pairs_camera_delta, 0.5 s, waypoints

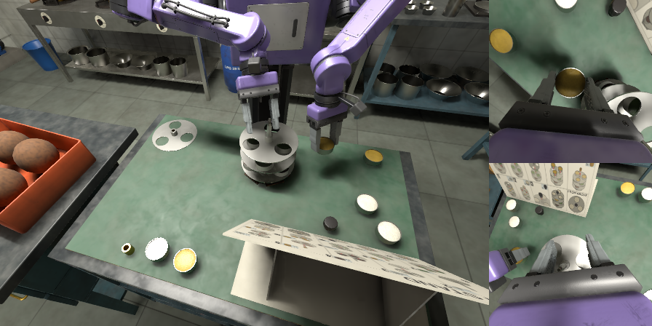R 46 -92 572, 16 96 23, -98 18 -9, 57. L 232 -58 657, 15 79 59, -92 33 -22, 55. Camera 613, -5 -63 -78

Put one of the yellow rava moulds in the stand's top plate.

R: position x=-88 y=+137 z=-35 rotation rx=-10.3 ry=+7.5 rz=+8.0 grip=+15 | L: position x=-110 y=-88 z=-15 rotation rx=+1.1 ry=+9.3 rz=+11.8 grip=-10
